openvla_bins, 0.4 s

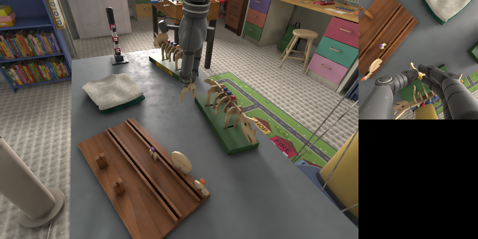R 24 -121 576, -7 68 73, 20 -70 68, 1, tips 0 -11 176, 15 8 177, -15 17 178. Camera 500, 2 -74 -67

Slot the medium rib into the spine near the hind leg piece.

188 89 145 128 175 169 0 128 128 128 128 128 128 128 128 128
